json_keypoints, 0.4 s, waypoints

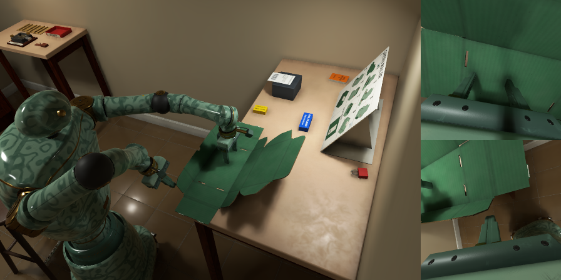R 449 14 33, 43 10 -90, -36 -89 -27, 0. L 674 173 15, 1 0 -100, -44 -90 0, 65. Base. Camera 750 -723 983, -12 71 -69, 99 5 -12
{"right": {"points": [397.9, 2.6, 141.2, 452.6, 23.3, 35.9, 445.3, 5.5, 30.5]}, "left": {"points": [672.7, 173.8, 134.8, 654.9, 135.2, 14.9, 692.4, 211.4, 14.8]}, "base": [0.0, 0.0, 0.000]}

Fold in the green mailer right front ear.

{"right": {"points": [430.1, -10.8, 153.7, 484.8, 10.2, 48.5, 477.2, -8.2, 42.9]}, "left": {"points": [673.7, 174.3, 124.4, 655.4, 135.2, 4.6, 692.8, 211.4, 4.1]}, "base": [-0.4, 0.3, 0.000]}
